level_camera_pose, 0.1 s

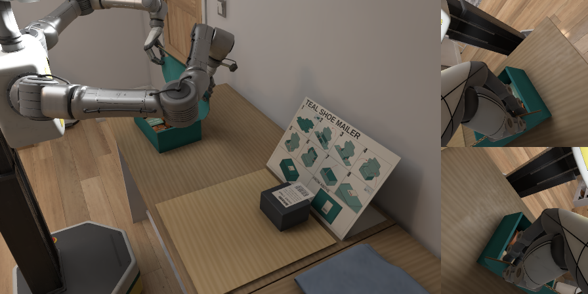R -59 620 1224, 13 89 44, -88 31 -36, 3, tips 16 38 135, 25 57 136, 7 58 136, -11 57 132. L -275 620 1581, 46 88 -10, 73 -31 61, 1, tips 17 -41 135, 25 -58 136, 6 -59 136, -11 -57 132. Base. Camera 857, 0 57 82, 100 0 0
R485655556513589544412531464003t500500500i500500500m500500500r500500500 L431655645546588490573469561001t500500500i500500500m500500500r500500500 B500500500

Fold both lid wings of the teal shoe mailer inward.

R485655556513589544412531464000t503527488i497489493m499491496r500497499 L431655645546588490573469561000t504465482i497517490m500509495r500505497
